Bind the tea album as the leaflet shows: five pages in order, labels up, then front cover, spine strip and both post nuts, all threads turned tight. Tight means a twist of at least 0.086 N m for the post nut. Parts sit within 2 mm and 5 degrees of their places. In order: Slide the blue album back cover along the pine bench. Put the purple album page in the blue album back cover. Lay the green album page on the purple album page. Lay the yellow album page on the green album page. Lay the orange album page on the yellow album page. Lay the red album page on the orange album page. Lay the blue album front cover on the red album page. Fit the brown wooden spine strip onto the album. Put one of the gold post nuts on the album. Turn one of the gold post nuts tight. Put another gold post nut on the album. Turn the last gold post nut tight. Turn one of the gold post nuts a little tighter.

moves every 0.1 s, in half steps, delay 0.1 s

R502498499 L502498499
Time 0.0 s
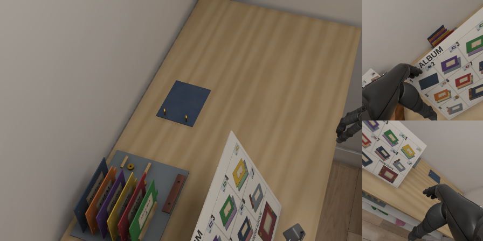C551 R598723410500600500408500539096t515488623i521606624m504606625r487607622l472604602e697672424 L511718322500600500592500461096t515512623i521394624m504394625r487393622l472396602e548706244

R503490498 L503490498e500502507
R505474497501500502500e503478498 L505472497501500502500e500504516
R504456495e506456494 L505454497e505496520
R504446495e503446494 L504444495e508488526
R503444498e500442493 L502444496e508482530
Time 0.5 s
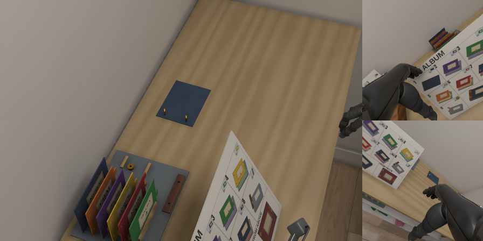C551 R599716410499600500408499539096t515488623i521606624m504606625r487607622l472604602e698668423 L511711322499600500592501461096t515512623i521394624m504394625r487393622l472396602e548706246

R500450500e499444494 L499452498e509480527
R497458499e497446495 L498460501e509482525
R497468499e496450498 L497472499e510488522
R497484499e494466501 L497488499e508502518
R499496498499500498500 L499500498499500498500e504510514
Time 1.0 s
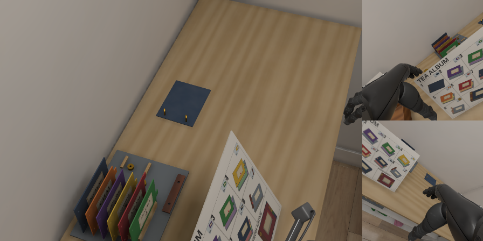C551 R598705410500600500408500539096t515488623i521606624m504606625r487607622l472604602e698653422 L511700322500600500592500461096t515512623i521394624m504394625r487393622l472396602e551701253

hold
hold
R502494499501500502500
hold
B501498502
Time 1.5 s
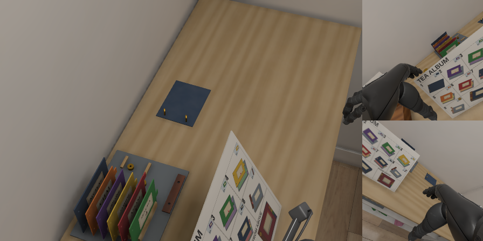C551 R598706410500600500408500539096t515488623i521606624m504606625r487607622l472604602e697652422 L511701322501600500592499461096t515512623i521394624m504394625r487393622l472396602e551702255

B503492510
B508481523
B513469536
B518460547
B522453556
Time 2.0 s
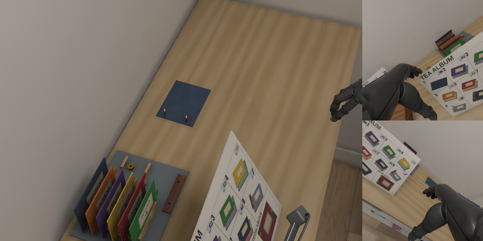C551 R590705414500600500405500531096t515488623i521606624m504606625r487607622l472604602e690652433 L510701319500600500595500469096t515512623i521394624m504394625r487393622l472396602e555702256

B525446564
B526444568
B527443570
B527443569
B524447564
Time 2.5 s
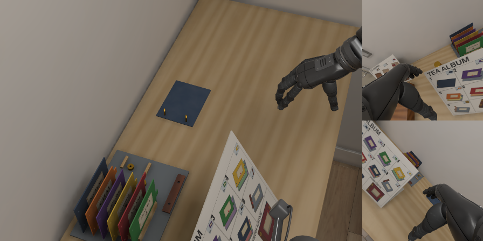C551 R561706427500600500400500506096t515488623i521606624m504606625r487607622l472604602e655652467 L508701315500600500600500494096t515512623i521394624m504394625r487393622l472396602e566702263

B522453558
B519459550
B514469537
B508479525
B504490512
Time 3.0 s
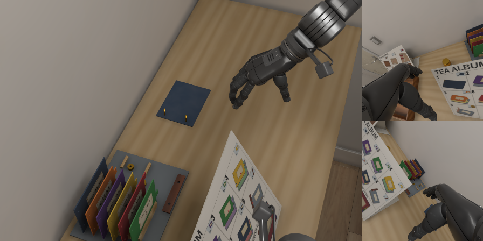C551 R538706430500600500401500488096t515488623i521606624m504606625r487607622l472604602e620651488 L506701310501600500599499512096t515512623i521394624m504394625r487393622l472396602e575703271

hold
hold
hold
hold
hold
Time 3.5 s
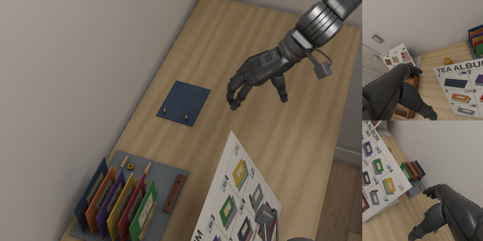C551 R537705429500600500401500487096t515488623i521606624m504606625r487607622l472604602e616651490 L507701309500600500599500513096t515512623i521394624m504394625r487393622l472396602e575702272

hold
hold
hold
E495504
E474518
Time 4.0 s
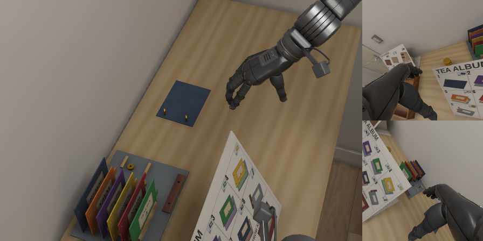C551 R537706430500600500401500487096t515488623i521606624m504606625r487607622l472604602e616652490 L506701310500600500599500513096t515512623i521394624m504394625r487393622l472396602e575702272

E442541
L502498500 E409564
E385581
E378587
E387580
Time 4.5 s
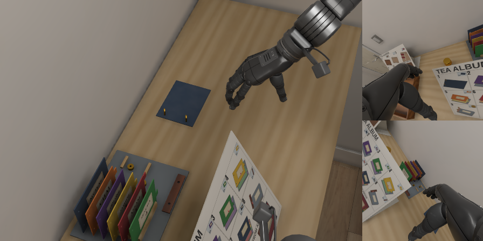C551 R537706430500600500401500487096t515488623i521606624m504606625r487607622l472604602e616652490 L506701310501600500599499513096t515512623i521394624m504394625r487393622l472396602e575702272

E415561
E450536
hold
hold
hold
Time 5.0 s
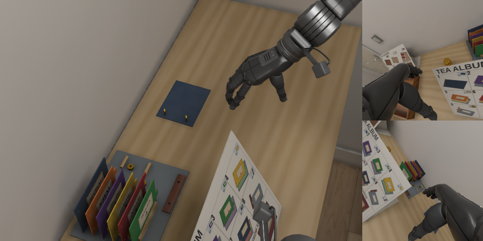C551 R537706430500600500401500487096t515488623i521606624m504606625r487607622l472604602e616652490 L506701310500600500599500513096t515512623i521394624m504394625r487393622l472396602e575702272

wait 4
Ri499500500m500490500r500497501
Ri497500500m500466493r500476499l501488505
Ri495500500m501446471r501442481l505457504
Ri495500500m502453457r502441455l507438480
Rm501475463r503465451l505452456
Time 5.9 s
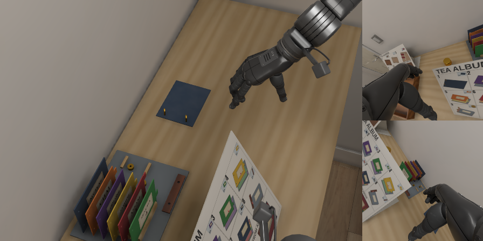C551 R537706430500600500401500487084t515488623i518605624m505568615r487575619l474586609e616652490 L506701310500600500599499513096t515512623i521394624m504394625r487393622l472396602e575702272

Rl502481460
Rm501498493l501499477
Rm501500495l501500495
Rm500500496r500500496l500500496
Rr500500498l500500498
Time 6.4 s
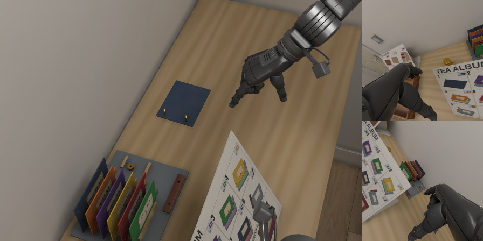C551 R537706430500600500401500487072t515488623i515605624m506543577r490540570l479538562e616652490 L506701310500600500599500513096t515512623i521394624m504394625r487393622l472396602e575702272

Rr500500498
Rr500500499
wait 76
R500498500
R497496503501498504500
R490494507501494507500
R484490509503490511500
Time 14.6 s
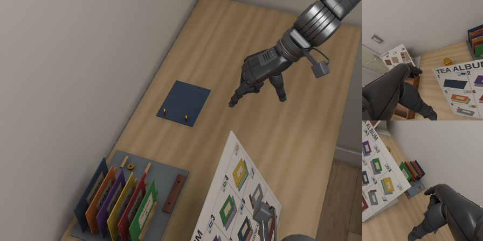C551 R536706430499600500401499486072t515488623i515605624m506543574r490540567l479538560e616652490 L506701310500600500599500513096t515512623i521394624m504394625r487393622l472396602e575702272

R474486513505488517500e504512510
R468484519508484523500e505516511
R463482524509482527500e507522516
R457478530512478530500e507528519
R452476534516476534500e506532521
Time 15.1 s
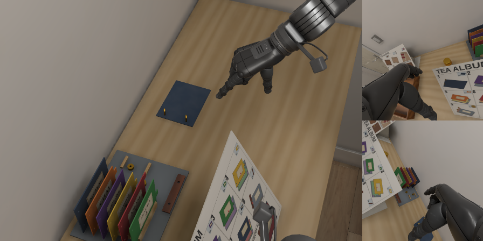C551 R528703435482598504405484474072t515488623i515605624m506543574r490540567l479538560e617656494 L506701310500600500599499513096t515512623i521394624m504394625r487393622l472396602e575702272

R449474537521474540500e505540523
R449474540526474545500e506544524
R448474544531472548500e505550526
R449472545537472551500e504554524
R452474542542472551500
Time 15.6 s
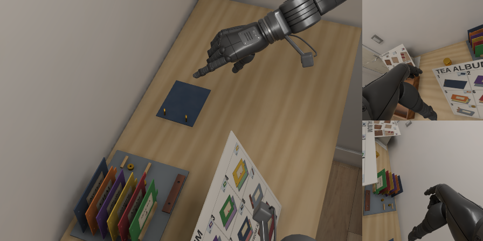C551 R513696446447583515425461447072t515488623i515605624m506543574r490540567l479538560e619666500 L506701310500600500599500513096t515512623i521394624m504394625r487393622l472396602e575702272

R455476540548472554500
R459476536554472557500
R465480530561474558500
R473482520568476560500
R480486511572478561500
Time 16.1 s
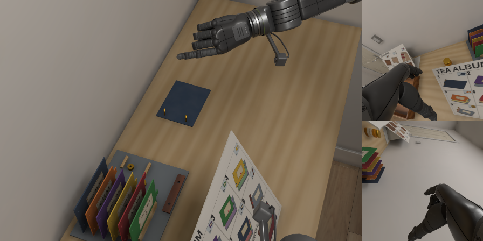C551 R499688457411538524462466414072t515488623i515605624m506543574r490540567l479538560e619681505 L506701310500600500599500513096t515512623i521394624m504394625r487393622l472396602e575702272

R484490504576478563500
R490492493577480562500
R496496484582482563500
R501498477585484563500
R504502472586486562500
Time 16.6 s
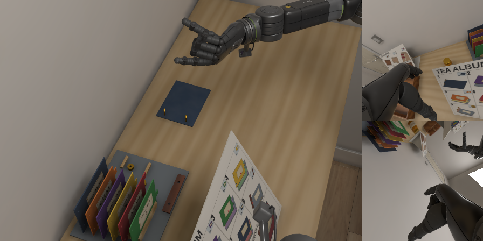C551 R495684456405470508486519403072t515488623i515605624m506543574r490540567l479538560e615698506 L506701310500600500599500513096t515512623i521394624m504394625r487393622l472396602e575702272

R505510468587488560500e482536495
R507520466589488559500e480528494
R507528463590486558500e480524494
R505540465593486555500e476522492
R501550469593484552500e475520491
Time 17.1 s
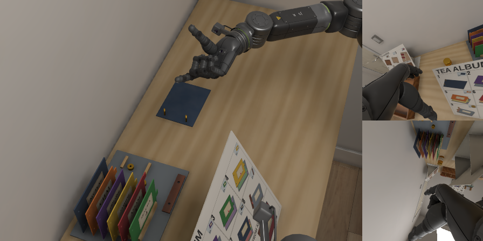C551 R497687446435438456470574440072t515488623i515605624m506543574r490540567l479538560e610707505 L506701310500600500599500513096t515512623i521394624m504394625r487393622l472396602e575702272

R499560473592484548500e475516491
R498570480592482545500e475510491
R495576489591480541500
R492578497590478537500
R489580505587478531500
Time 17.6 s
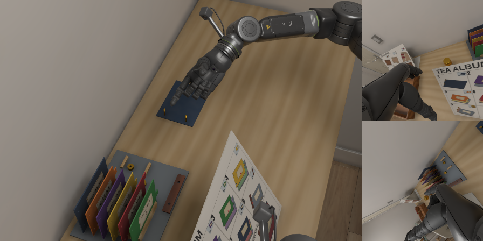C551 R497708438471482406436576506072t515488623i515605624m506543574r490540567l479538560e602712502 L506701310500600500599500513096t515512623i521394624m504394625r487393622l472396602e575702272

R485580517586478526500e472502488
R485574528583478524500
R485566536582478519500
R486560543579480514500
R484550548573482511500
